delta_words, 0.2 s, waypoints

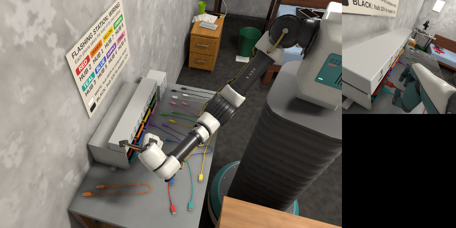R -114 884 558, -31 94 14, 24 -6 97, 10, tips 17 29 107, 18 65 108, 7 43 72, -10 40 64, -21 39 58. Base. Camera 1768, 0 76 65, 100 0 0

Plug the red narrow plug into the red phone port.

R left 2 tipleft 1 open 2t500500499i500501500m500500501r500500501l500500501 B500500500
